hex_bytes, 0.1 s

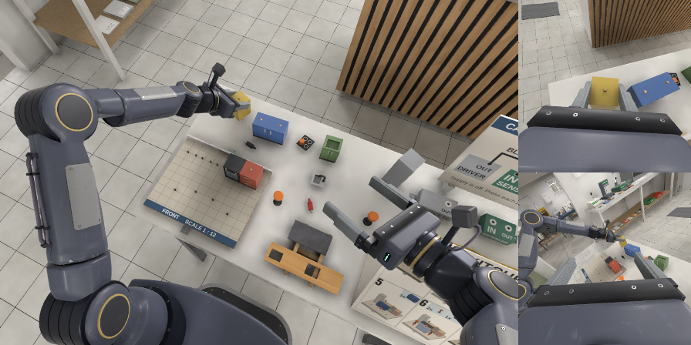R 163 505 191, -60 27 76, 80 31 52, 110. L -58 776 605, 55 66 51, 68 0 -73, 46. Base. Camera 1687, 0 91 42, 100 0 0

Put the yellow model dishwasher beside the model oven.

8008008008008008000007EB8227A48A47FD76EAD8800800800
